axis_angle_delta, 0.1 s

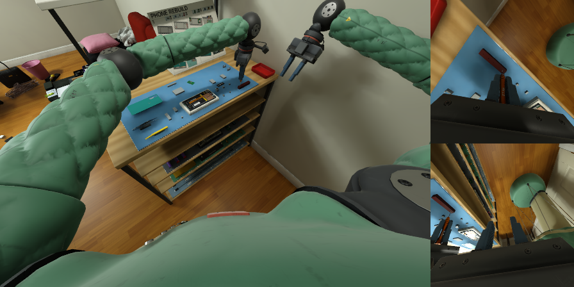R 614 -455 157, -20 46 -86, -91 -41 0, 34. L 778 -322 78, 1 0 -100, -81 58 0, 12. Base. Camera 131 -25 506, 54 -13 -83, -24 -97 0

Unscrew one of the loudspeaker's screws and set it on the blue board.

right position: 0.0 0.0 0.0
left position: -0.1 -0.1 0.1; rotation: -0.91 0.42 0.00 0.5; gripper: 0.0
base: 0.0 0.0 0.0
